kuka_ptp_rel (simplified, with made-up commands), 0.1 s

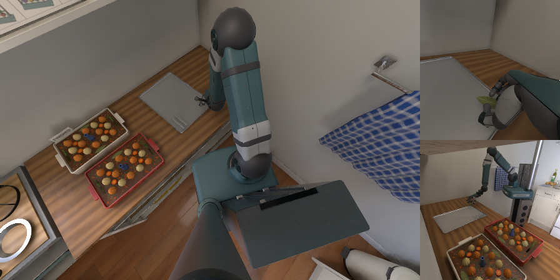R joints -4 42 133 -42 46, 542 71 56, 27 45 -85, 86 -51 0, 11, tips 17 27 107, 18 63 108, 7 44 68. Torso joints 644. Base. Camera -5 159 790, 35 -9 -93, -25 -97 0

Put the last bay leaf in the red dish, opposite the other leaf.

PTP_REL {A1 -0.51, A2 -4.22, A3 0.99, A4 3.98, A5 -0.90}
GRIP(8.9)
